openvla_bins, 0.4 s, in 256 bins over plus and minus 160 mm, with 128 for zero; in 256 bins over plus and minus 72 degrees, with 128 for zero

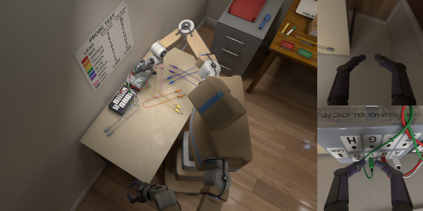R -146 -243 1566, -56 14 82, -51 72 -47, 20, tips 0 -19 146, 0 17 146. L -145 431 1153, -65 19 74, -21 89 -41, 20, tips 0 18 146, 0 -18 147. Base. Camera 1389, -2 -43 -90

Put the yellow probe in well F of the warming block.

162 125 91 128 127 128 43 128 129 128 128 127 128 128 128 128 128 128 128 40 128 128 128 128 128 128 128 128 128
